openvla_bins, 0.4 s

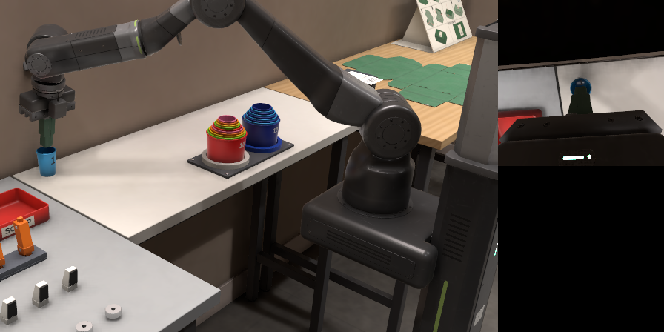R -448 -56 1459, -19 84 51, 62 -30 73, 0. Base. Camera 1478, 6 -90 -42

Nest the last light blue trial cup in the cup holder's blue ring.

126 147 137 128 128 128 10 128 128 128
